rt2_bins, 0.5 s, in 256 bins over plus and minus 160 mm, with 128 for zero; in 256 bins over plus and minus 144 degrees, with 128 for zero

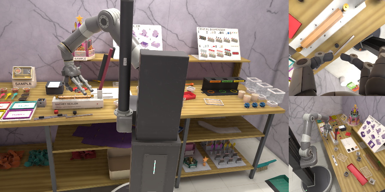R 367 483 154, -5 -11 -99, -53 -84 12, 19, tips 0 -22 158, 30 125 157, 0 20 161, -30 124 157. Base. Camera -1008 149 739, 91 -8 -40, -6 -100 7

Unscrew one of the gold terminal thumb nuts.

0 166 205 102 127 129 137 224 128 128 128 128 128 128 128 128 128 128 128 128 128 128 128
